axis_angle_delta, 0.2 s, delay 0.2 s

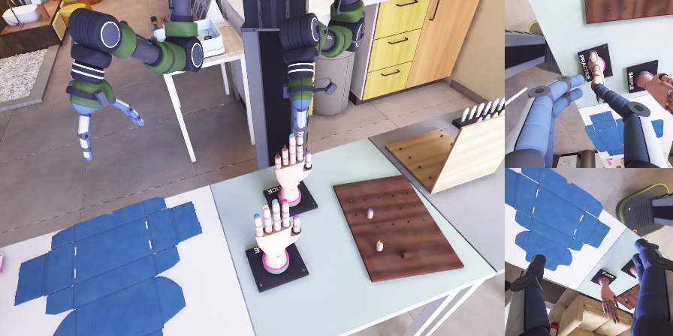R 564 -270 353, 0 0 -100, -94 35 0, 126, tips 0 -75 146, 12 74 147, -12 74 147. L 380 153 274, -3 -1 -100, 98 18 -3, 15, tips 0 16 144, 12 -16 146, -12 -16 147. Base. Camera 1031 237 792, -67 -24 -71, -24 97 -10

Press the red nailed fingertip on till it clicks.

right position: 0.0 0.0 0.0
left position: 0.1 0.1 -1.5; rotation: 0.07 1.00 -0.07 0.5; gripper: 1.6; thumb: 0.0 0.2 0.1; index: 0.0 0.0 0.0; middle: 0.0 0.0 0.0
base: 0.0 0.0 0.0
